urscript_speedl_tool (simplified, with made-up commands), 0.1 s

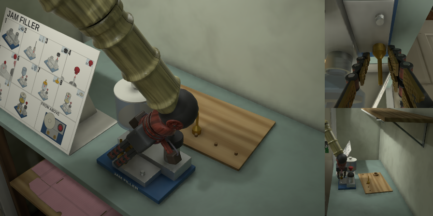R -101 741 763, -48 80 37, -61 0 -79, 35. Camera 810, 0 62 79, 100 0 0

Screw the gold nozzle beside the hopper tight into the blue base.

speedl(in_tool([-0.002, 0.005, -0.003, 0.00, 0.00, 0.00]), a=5)
rq_move(217)
